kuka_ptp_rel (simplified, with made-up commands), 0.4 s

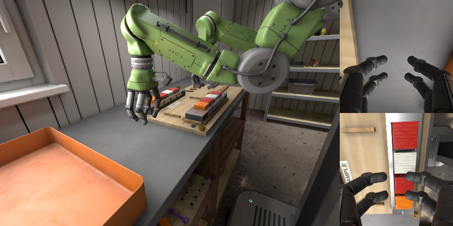R joints -30 -16 51 77 120 148 -29, 406 -5 963, 0 0 -100, -100 1 0, 28, tips 19 -22 131, 18 22 131, -18 22 131, -18 -23 131. L joints 18 16 -5 108 118 151 15, 480 325 950, 8 2 -100, -10 100 1, 36, tips 18 27 147, 18 -24 147, -18 -24 147, -18 24 147. Torso joints 822. Base. Camera 156 652 1152, 52 -75 -40, -83 -55 -6

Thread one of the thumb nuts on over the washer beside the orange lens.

R: PTP_REL {A1 0.05, A2 -0.08, A3 -0.03, A4 0.08, A5 0.06, A6 -0.08, A7 0.02}
R: GRIP(28.1)
L: PTP_REL {A1 -12.74, A2 -5.43, A3 -0.20, A4 6.32, A5 -5.35, A6 1.18, A7 41.77}
L: GRIP(30.8)
L: SET_thumb({thumb_x 0.0, thumb_y 0.0, thumb_z -0.2})
L: SET_index({index_x 0.0, index_y 0.1, index_z 0.0})
L: SET_middle({middle_x 0.0, middle_y 0.1, middle_z 0.0})
L: SET_ring({ring_x 0.0, ring_y -0.1, ring_z 0.0})
